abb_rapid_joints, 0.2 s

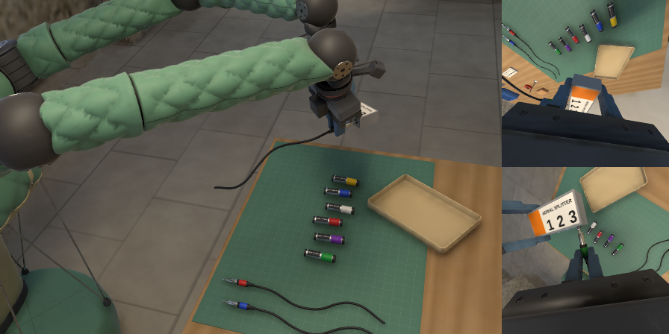R joints 120 17 -119 59 -41 74 -5, 996 -35 295, 6 35 -94, 61 -76 -24, 11. L joints 108 28 -94 72 106 -71 -7, 999 79 284, 30 -36 -88, 77 64 0, 47. Torso joints 496. Camera 1029 -951 920, -18 76 -62, 98 18 -6
T_ROB_R: MoveAbsJ [119.5,16.6,-119.2,58.7,-41.2,74.5,-4.6], vmax, fine, tool0;
T_ROB_R: g_MoveTo 11.4;
T_ROB_L: MoveAbsJ [107.8,28.5,-94.0,71.7,106.3,-70.7,-7.1], vmax, fine, tool0;
T_ROB_L: g_MoveTo 47.1;
Set_torso [495.6];

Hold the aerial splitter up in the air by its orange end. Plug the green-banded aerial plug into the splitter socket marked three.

T_ROB_R: MoveAbsJ [118.8,15.3,-118.9,56.4,-41.2,75.1,-5.1], vmax, fine, tool0;
T_ROB_R: g_MoveTo 0.0;
T_ROB_L: MoveAbsJ [107.8,28.5,-94.0,71.7,106.3,-70.6,-7.1], vmax, fine, tool0;
T_ROB_L: g_MoveTo 37.3;
